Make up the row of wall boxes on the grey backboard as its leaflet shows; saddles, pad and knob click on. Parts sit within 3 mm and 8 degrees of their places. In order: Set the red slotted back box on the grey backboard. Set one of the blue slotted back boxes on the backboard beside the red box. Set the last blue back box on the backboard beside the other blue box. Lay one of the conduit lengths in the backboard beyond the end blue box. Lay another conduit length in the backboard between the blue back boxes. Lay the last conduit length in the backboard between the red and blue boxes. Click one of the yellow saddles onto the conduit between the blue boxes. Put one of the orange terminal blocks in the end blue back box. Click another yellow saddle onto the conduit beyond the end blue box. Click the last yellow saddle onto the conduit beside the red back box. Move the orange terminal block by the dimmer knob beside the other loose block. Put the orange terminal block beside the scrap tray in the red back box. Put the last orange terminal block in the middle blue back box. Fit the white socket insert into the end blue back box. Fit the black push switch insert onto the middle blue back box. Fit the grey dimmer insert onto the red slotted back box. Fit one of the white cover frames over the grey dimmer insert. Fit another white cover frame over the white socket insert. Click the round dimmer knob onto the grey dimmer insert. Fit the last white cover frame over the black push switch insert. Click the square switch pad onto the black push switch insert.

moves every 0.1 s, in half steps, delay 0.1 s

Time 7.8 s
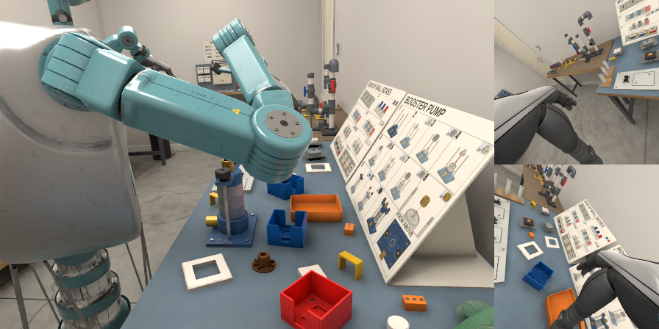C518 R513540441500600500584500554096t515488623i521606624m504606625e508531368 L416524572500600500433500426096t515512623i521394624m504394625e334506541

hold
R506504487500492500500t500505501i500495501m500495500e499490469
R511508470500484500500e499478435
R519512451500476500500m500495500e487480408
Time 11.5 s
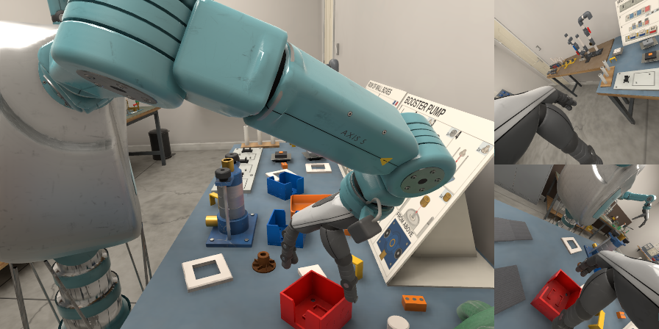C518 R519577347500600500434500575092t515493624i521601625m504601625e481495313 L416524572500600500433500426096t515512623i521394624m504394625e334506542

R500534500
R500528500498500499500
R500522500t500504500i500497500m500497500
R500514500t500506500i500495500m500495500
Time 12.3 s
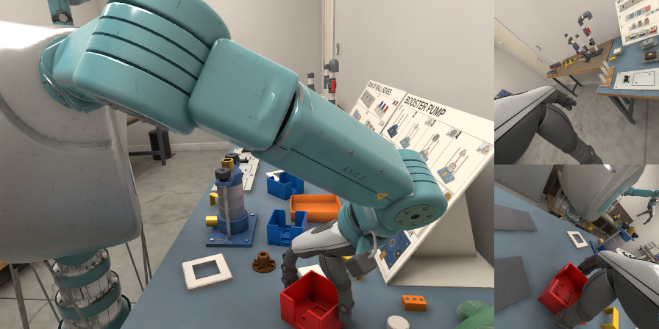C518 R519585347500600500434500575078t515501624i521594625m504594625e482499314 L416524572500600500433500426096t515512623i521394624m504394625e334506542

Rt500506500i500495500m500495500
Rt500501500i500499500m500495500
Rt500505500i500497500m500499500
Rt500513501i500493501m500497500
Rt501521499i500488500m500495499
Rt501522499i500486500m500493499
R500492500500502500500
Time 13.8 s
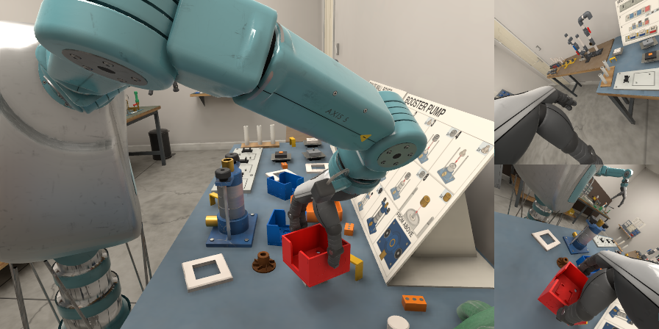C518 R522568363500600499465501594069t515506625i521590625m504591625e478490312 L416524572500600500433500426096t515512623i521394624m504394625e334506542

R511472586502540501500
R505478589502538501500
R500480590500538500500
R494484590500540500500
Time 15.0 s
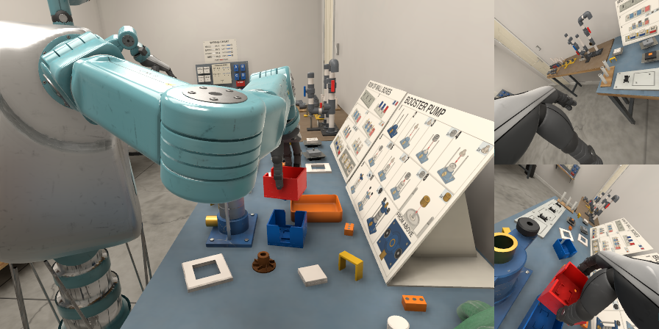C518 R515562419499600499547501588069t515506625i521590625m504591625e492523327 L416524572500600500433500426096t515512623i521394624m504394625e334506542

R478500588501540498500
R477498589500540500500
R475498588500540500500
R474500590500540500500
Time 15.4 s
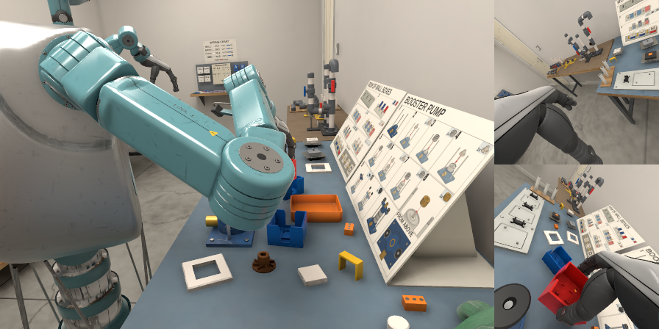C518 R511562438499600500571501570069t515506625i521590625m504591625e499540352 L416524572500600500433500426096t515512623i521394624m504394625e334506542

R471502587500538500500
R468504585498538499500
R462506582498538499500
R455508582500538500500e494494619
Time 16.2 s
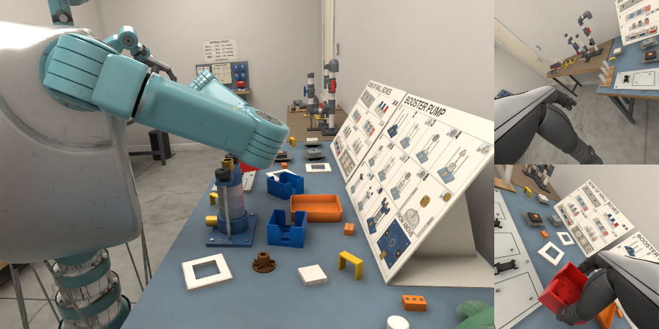C518 R493565472499600499598501521069t515506625i521590625m504591625e503531404 L417524572500600500433500426096t515512623i521394624m504394625e335506542

R447522560503538500500e470442599
R456530549503534500500e462468580
R470540535502528501500e465488556
R482542519500522500500e472504534
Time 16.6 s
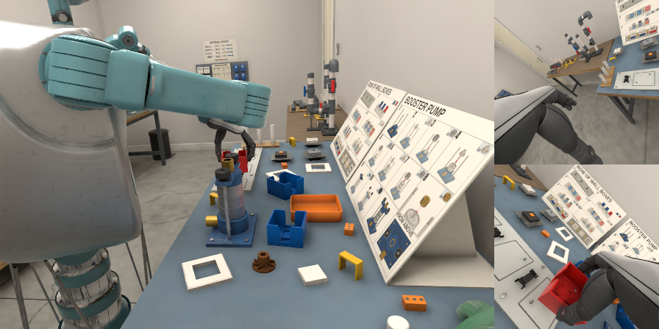C518 R484572482500600500600500496069t515506625i521590625m504591625e496522421 L416524572500600500433500426096t515512623i521394624m504394625e334506542

R492534509500516500500e481512518
R497526503502510501500e489514507
R500518500
R500510500
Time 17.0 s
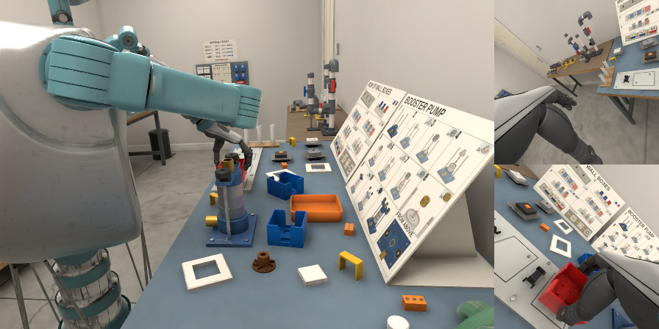C518 R483578483499600500599501488069t515506625i521590625m504591625e493525423 L416524572500600500433500426096t515512623i521394624m504394625e335506542

R500504500
hold
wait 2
R500502500
R497506497
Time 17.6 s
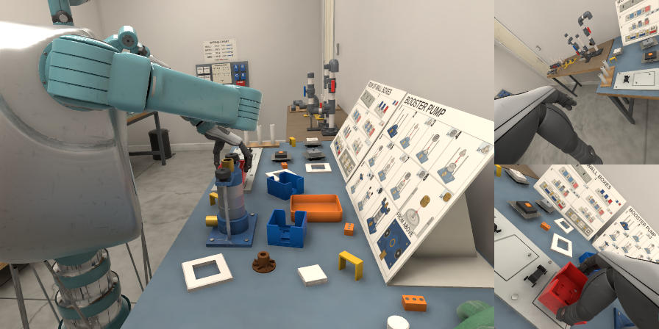C518 R483578483499600501599501488069t515506625i521590625m504591625e493525423 L416524572500600500433500426096t515512623i521394624m504394625e334506542

R497508497
R498510499
R500512500
R500512500499500502500
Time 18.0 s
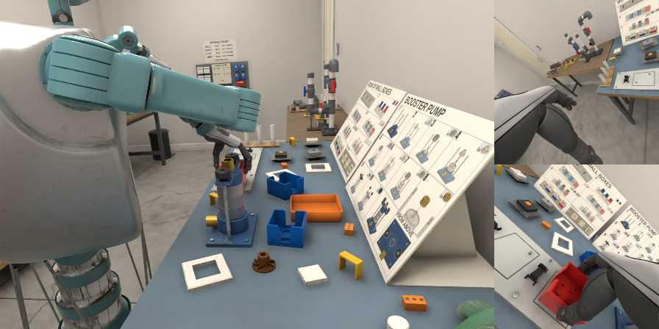C518 R482580483499600501599501488069t515506625i521590625m504591625e493526423 L416524572500600500433500426096t515512623i521394624m504394625e334506542

R500510500
R500508500
R500506500
hold
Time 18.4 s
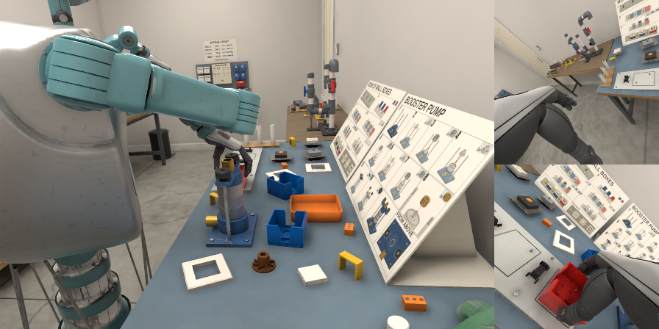C518 R482582483499600500599501488069t515506625i521590625m504591625e493527423 L416524572500600500433500426096t515512623i521394624m504394625e334506542

hold
Rt500510500i499493500m500496500
R500500500t500501500i500500501m500500501
Rt500499500i500501500m500501500
Rt500499500i500502500m500502500
R500500500t500498500m500502499
Rt500498500i500503500m500503500
Rt500493500i500505500m500505500
Rt500494500i500504500m500503500
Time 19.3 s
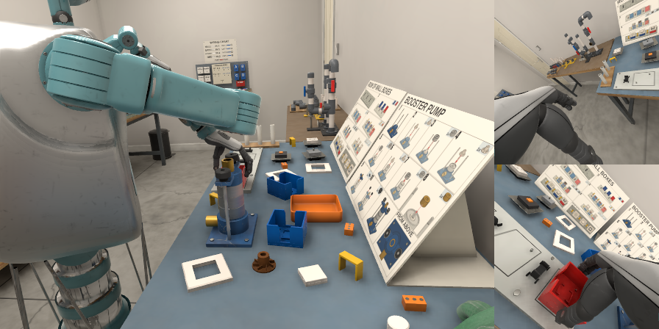C518 R482582483499600500599501488079t515501624i521595625m504595625e493527423 L416524572500600500433500426096t515512623i521394624m504394625e334506542

Rt500496500
R500488500
R500470500
R501458498500498500500t500496500i500504500m500504500
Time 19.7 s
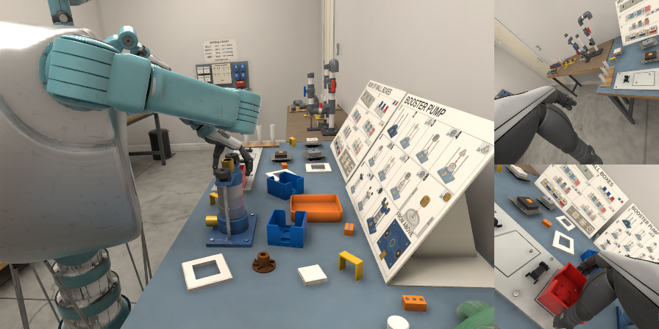C518 R482579483499600500599501488085t515497624i521597625m504596625e493526423 L416524572500600500433500426096t515512623i521394624m504394625e334506542

R503454497500492500500e517466498
R511454496500484500500e526446493
R523454490500478500500e536430480
R541462481500474500500e544434461
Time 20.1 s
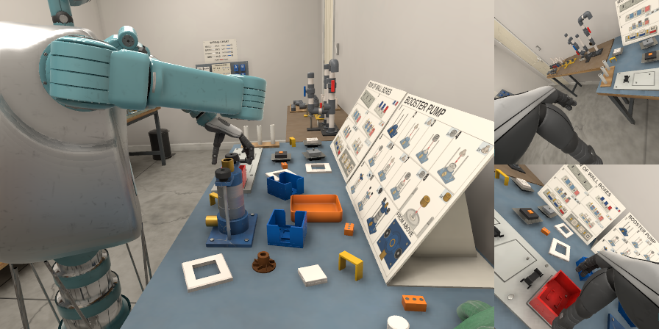C518 R485570482499600500600501498092t515493624i521601625m504600625e498516421 L416524572500600500433500426096t515512623i521394624m504394625e335506542

R561476472500468500500e549452439
R575488468500466500500e550470419
R580492464500464500500e546478411
R581494463500462500500e540482406
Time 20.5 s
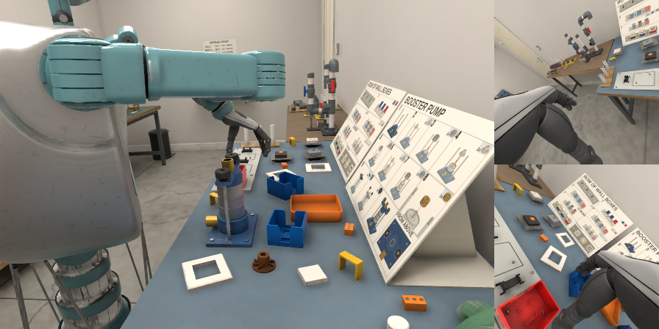C518 R499566475499600500598501522093t515493624i521601625m504600625e508508405 L417524572500600500433500426096t515512623i521394624m504394625e334506542

R583496464500462500500e533494401
R579498466501464498500
R570504467501468498500
R556516475500472500500
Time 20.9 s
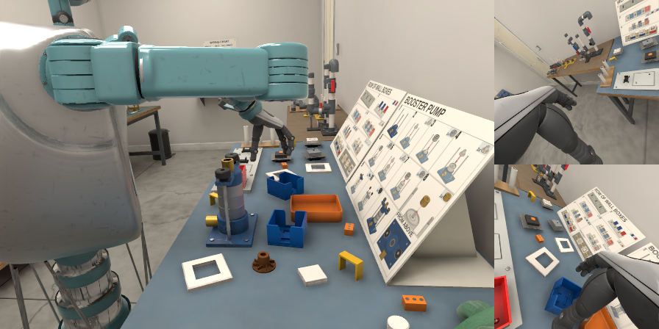C518 R514566469500600500590500544093t515493624i521601625m504600625e513507390 L416524572500600500433500426096t515512623i521394624m504394625e335506542

R539530483500476500500
R523536490500482500500
R509534495501486498500
R501526498500490500500
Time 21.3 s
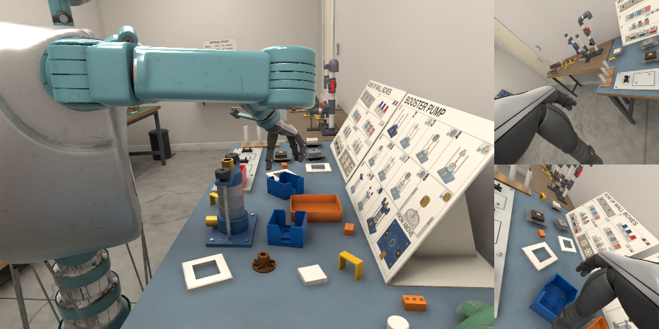C518 R521572466500600500581500559093t515493624i521601625m504600625e514510379 L416524572500600500433500426096t515512623i521394624m504394625e335506542

R500516500500496500500
R500510500
hold
R500502500
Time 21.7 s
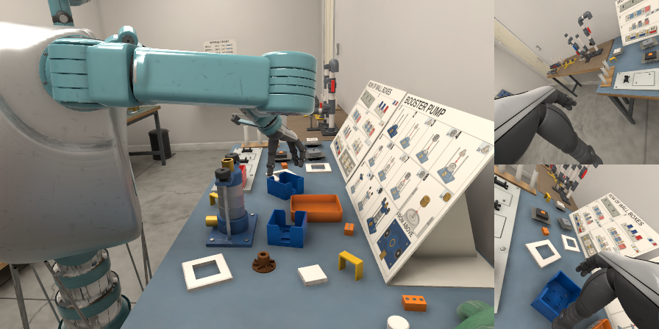C518 R521575466500600500579500561093t515493624i521601625m504600625e514511379 L416524572500600500433500426096t515512623i521394624m504394625e335506542

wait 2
R500514500
R500528500
R500536500
R500534500e498512506
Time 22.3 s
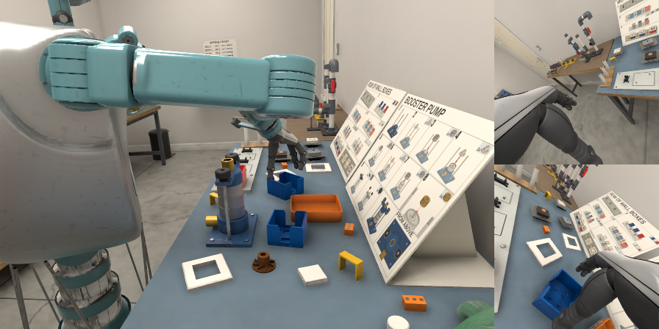C518 R521579466500600500579500561093t515493624i521601625m504600625e514514380 L416524572500600500433500426096t515512623i521394624m504394625e335506542

R500528500
R500522500t500503500i500497500m500496500
R500516500t500505500i500495500m500494500
R500508500
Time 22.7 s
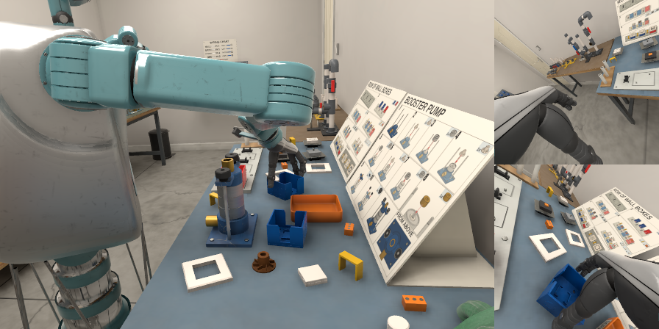C518 R521584466500600500579500561091t515493624i521600626m504600625e513515380 L416524572500600500433500426096t515512623i521394624m504394625e335506542

R500504500t500504500i500496500m500494501
Rt500504500i500495500m500494500
Rt500505500m500495500
Rt500504500i500496500m500495500
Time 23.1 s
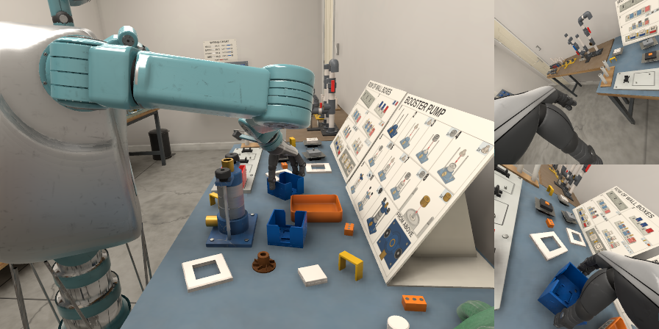C518 R521585466500600500579500561078t515499625i521594626m504592625e513516380 L416524572500600500433500426096t515512623i521394624m504394625e335506542

Rt500504500i500496500m500495500
Rt500499500i500495500m500500501
Ri500495500m500501500
Rt500504500i500499500m500499500
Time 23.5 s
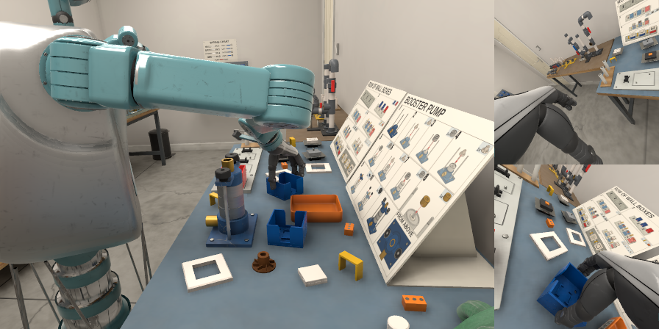C518 R521585466500600500579500561073t515501624i521589625m504589626e513516380 L416524572500600500433500426096t515512623i521394624m504394625e335506542

Rt500514500i500495500m500495499
Rt501522500i500491500m500493499
Rt501522500i500487500m500492499
Rt501522499i499486500m500491499
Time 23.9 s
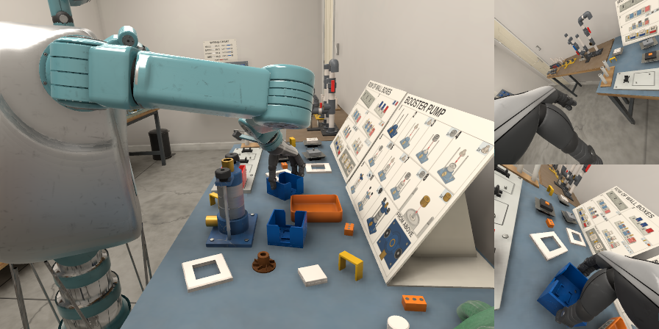C518 R521585466500600500579500561069t515504625i521588625m504589625e513516380 L416524572500600500433500426096t515512623i521394624m504394625e335506542

hold
hold
R500480500
R500460500
R500444500
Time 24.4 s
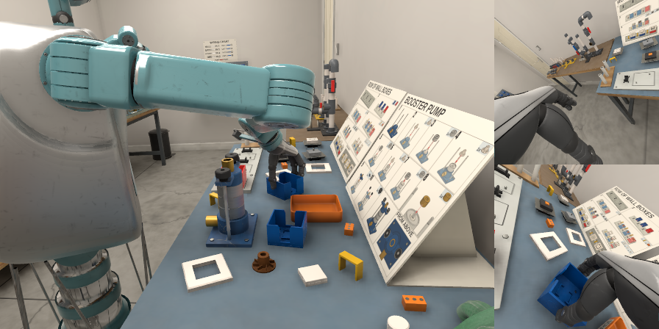C518 R521582466500600500580500561069t516504625i521588626m504589625e513514380 L417524572500600500433500426096t515512623i521394624m504394625e335506542

R500442500
R502450501e504468498
R500466500498500499500
R498484499
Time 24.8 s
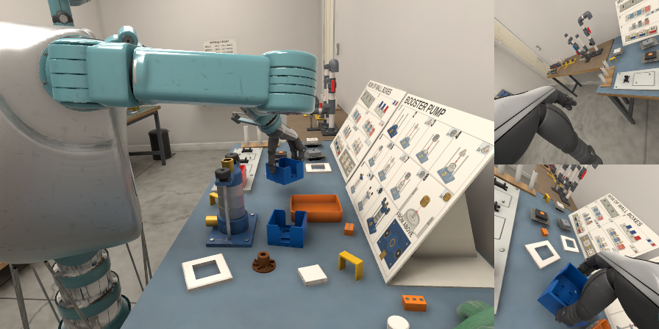C518 R521572466500600500579500561069t516504625i521588626m504589625e514508379 L416524572500600500433500426096t515512623i521394624m504394625e335506542

R500494500
hold
hold
hold
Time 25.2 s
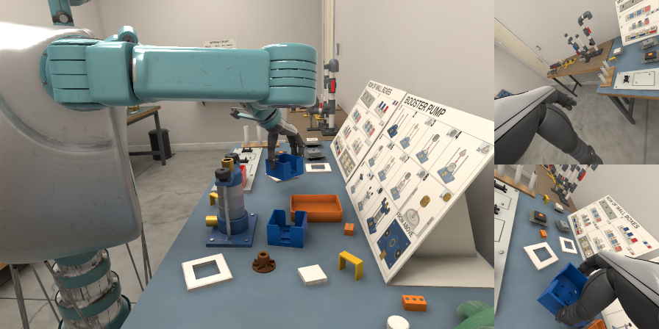C518 R521570466500600500579500561069t516504625i521588626m504589625e514508379 L416524572500600500433500426096t515512623i521394624m504394625e335506542

B500502498
B503510493
B507522485
B511533476
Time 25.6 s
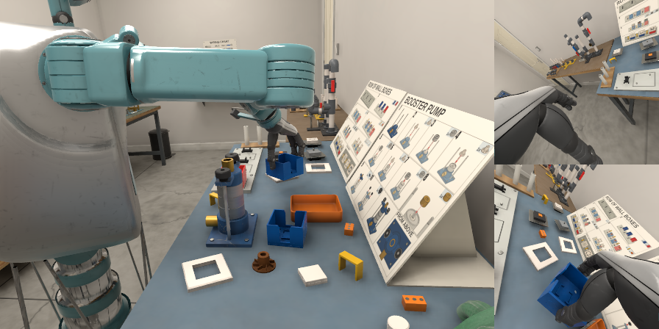C518 R521570467500600500581500559069t516504625i521588626m504589625e512508381 L419524575500600501431500428096t515512623i521394624m504394625e336506547

B515542469
Rt499521499 B518550464
B520556461
B521559458
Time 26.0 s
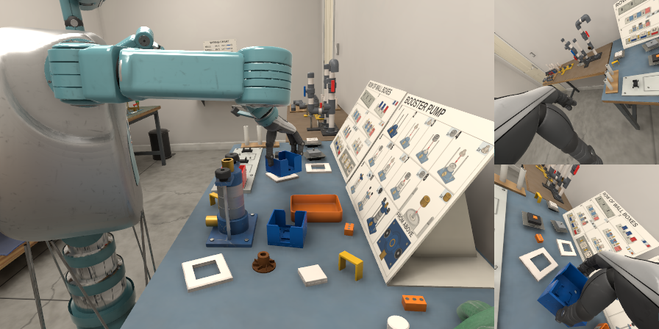C518 R521570475500600500587500550069t515504625i521588626m504589625e503508390 L431524594500600500424500435096t515512623i521394624m504394625e346506575

B521560456
B521559457
B520556459
B518551463
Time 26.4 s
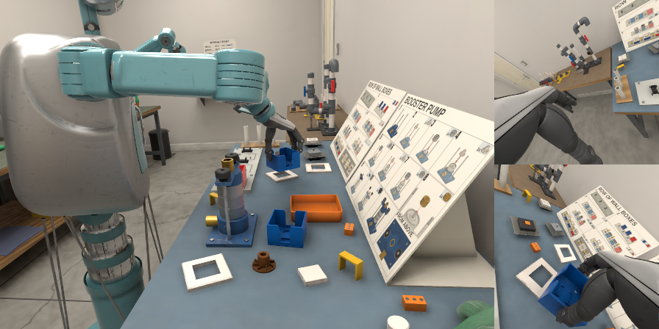C518 R522570485500600500592500538069t514504625i521588626m504589625e493508403 L448524615500600500416500446096t515512623i521394624m504394625e362506606

B516544468
B513535474
B509525481
Rt502521499 B504514490
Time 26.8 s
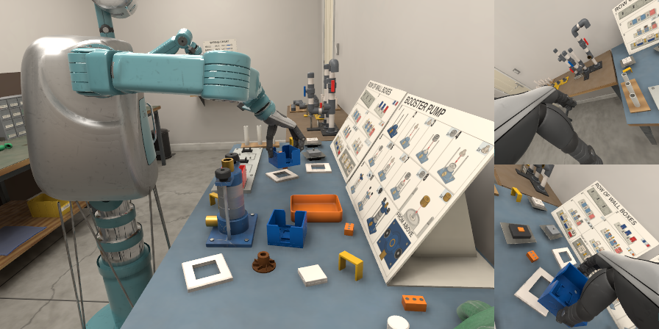C518 R524570490500600500595500531069t514504625i521588626m504589625e489508410 L460524626500600500412500453096t515512623i521394624m504394625e372506622

hold
hold
hold
hold
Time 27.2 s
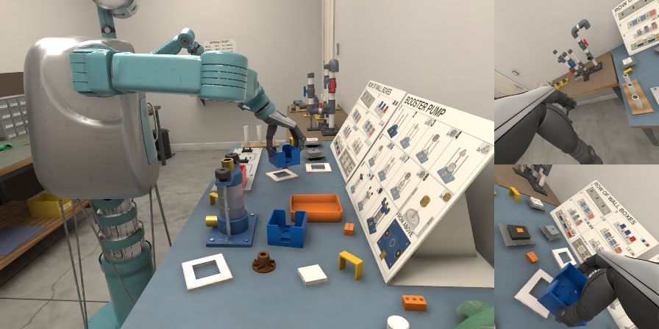C518 R524570490500600500595500530069t515504625i521588626m504589625e488508412 L462524626500600500411500453096t515512623i521394624m504394625e374506626

hold
hold
hold
R486498512500504500500
R468498523500510500500
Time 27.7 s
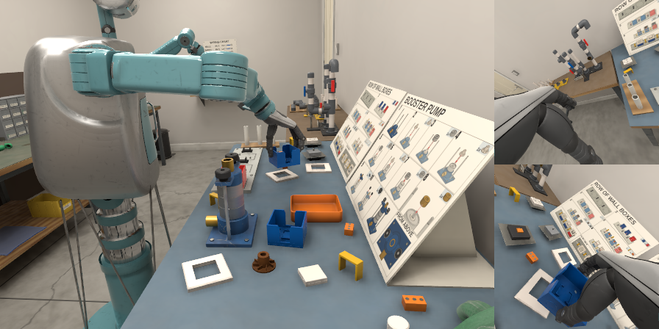C518 R523570491500600500596500529069t515504625i521588626m504589625e488508413 L462524627500600500411500453096t515512623i521394624m504394625e374506626

R450496537500514500500
R437496547500518500500
R426494556500522500500
R420494561500524500500e511508588
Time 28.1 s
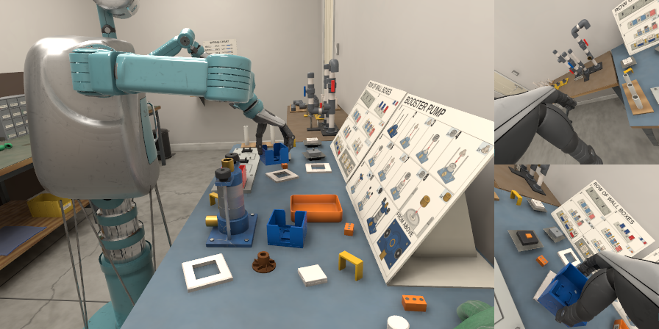C518 R512570499500600500598500518069t515504625i521588626m504589625e490511424 L462524627500600500411500453096t515512623i521394624m504394625e374506626

R417494562500524500500e505508596
R420496559500524500500e498514596
R430502552500522500500e492518586
R442510543499518502500
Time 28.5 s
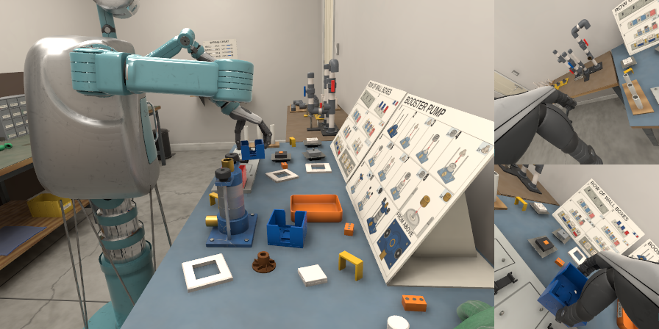C518 R495569512501600500600499501069t515504625i521588626m504588625e490513443 L462524627500600500411500453096t515512623i521394624m504394625e374506626

R459524531500514503500
R474534520502512501500
R485536509500510500500
R495530503500506500500t500521499i500486499
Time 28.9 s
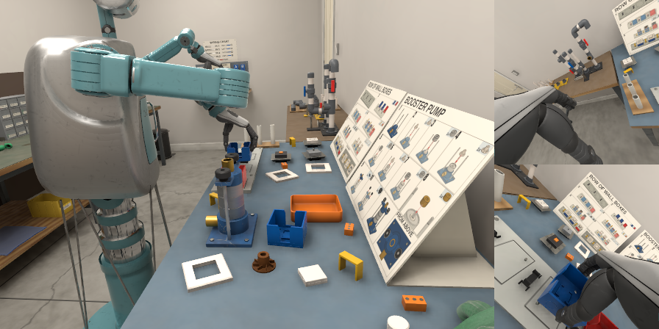C518 R487574518500600500600500490069t515504625i521588626m504588625e487519452 L462524627500600500411500453096t515512623i521394624m504394625e374506626

R500520500
R500512500
R500506500
R500504500
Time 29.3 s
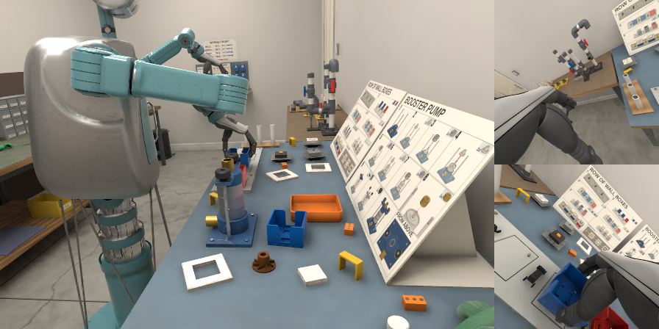C518 R487578518500600500599500488069t515504625i521588625m504588625e487521452 L462524627500600500411500453096t515512623i521394624m504394625e374506626

hold
hold
hold
R500502500
R502506501
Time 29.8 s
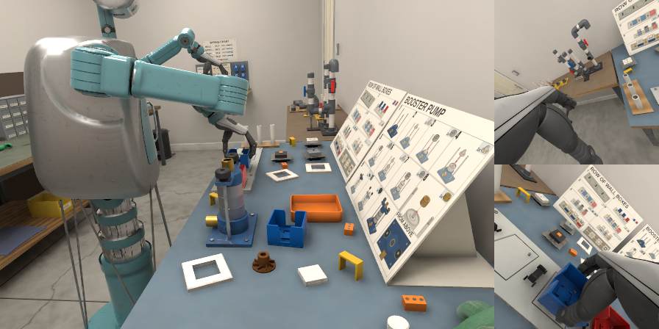C518 R487578518500600500599500489069t515504625i521588625m504588625e487521452 L462524627500600500411500453096t515512623i521394624m504394625e374506626

R502510501500502500500
R500510500
R498510499
R500510500
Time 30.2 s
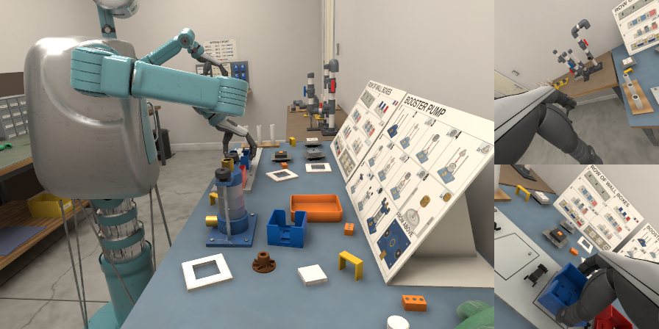C518 R487580518500600500599500488069t515504625i521588625m504588625e486522452 L462524627500600500411500453096t515512623i521394624m504394625e374506626

R500508500
R500506500
R500504500
hold
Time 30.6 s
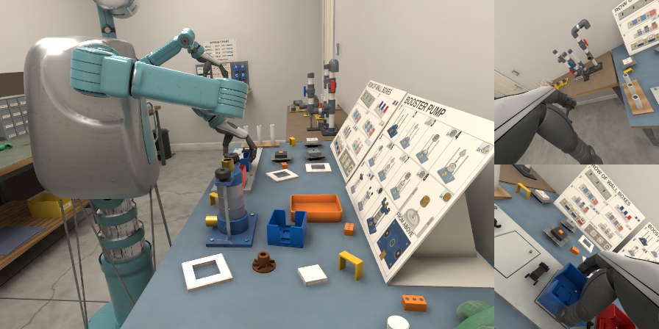C518 R487582518500600500599500488069t515504625i521588625m504588625e486523452 L462524627500600500411500453096t515512623i521394624m504394625e374506626

hold
Rt500516500i500490500m500494500
Rt500505500i500497500m500498500
R500498500t500499500i500501500m500501500
Rt500499500i500501500m500501500
Rt500499500i500502500m500502500
Rt500498500i500502500m500503500
Rt500495500i500507500m500506500
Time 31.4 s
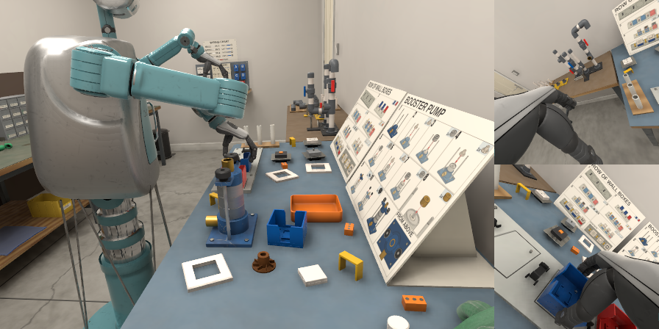C518 R487582518500600500599500488074t515501624i521590625m504590625e486523452 L462524627500600500411500453096t515512623i521394624m504394625e374506626

Rt500495500m500506500
Rt500498500
hold
R500488500e503486503
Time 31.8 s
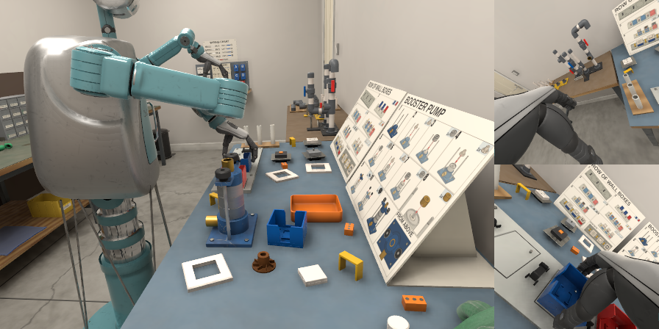C518 R487582518500600500599500488085t515496624i521596625m504596625e486523452 L462524627500600500411500453096t515512623i521394624m504394625e374506626

R500468500
R500448497499494502500t500496500i500504500m500504500
R503434490499486502500
R508432471500480500500
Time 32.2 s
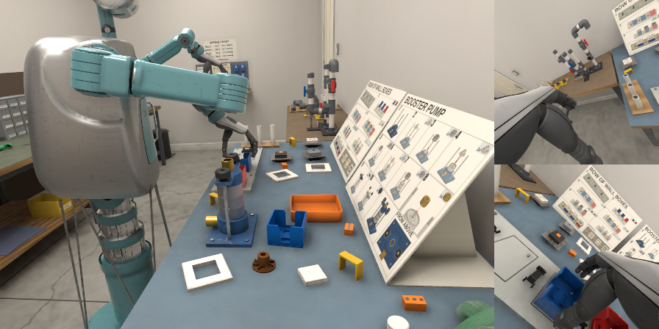C518 R487574517499600500600501491088t515495624i521599625m504598625e488517451 L462524627500600500411500453096t515512623i521394624m504394625e374506626

R514444447500476500500
R522456425500472500500e516458397
R528466407500468500500e506458371
R530472399498466499500e491462354
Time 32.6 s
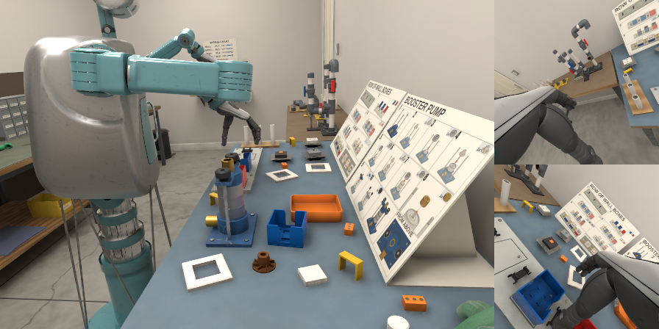C518 R491563505500600500600500509092t515493624i521601625m504600625e491509430 L462524627500600500411500453096t515512623i521394624m504394625e374506626

R531478394499466502500
R532486393499466502500
R532492390500466500500
R532496390500466500500
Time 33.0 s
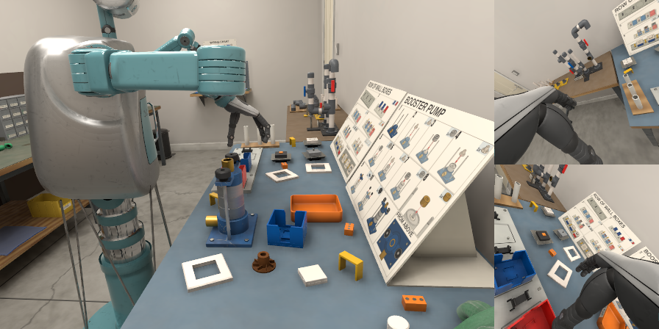C518 R497559486499600500595501531092t515493624i521601625m504600625e485505405 L462524627500600500411500454096t515512623i521394624m504394625e374506626

R532498390500466500500e404486374
R534500391498466499500e400488394
R534500391498466499500e401490413
R532500390500466500500
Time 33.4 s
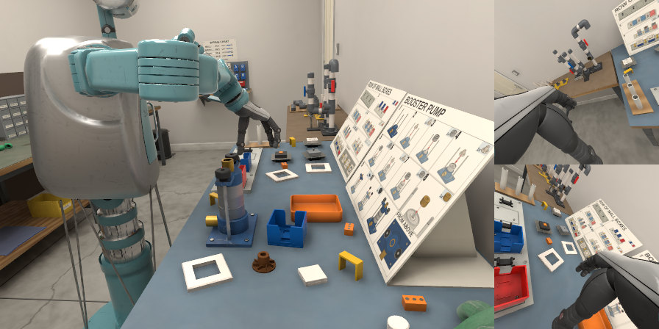C518 R504558460500600500583500556092t515493624i521601625m504600625e461502374 L462524627500600500411500454096t515512623i521394624m504394625e374506626

R534500391500466500500
R534502391500464500500
R532506393498464499500
R531510391498464499500
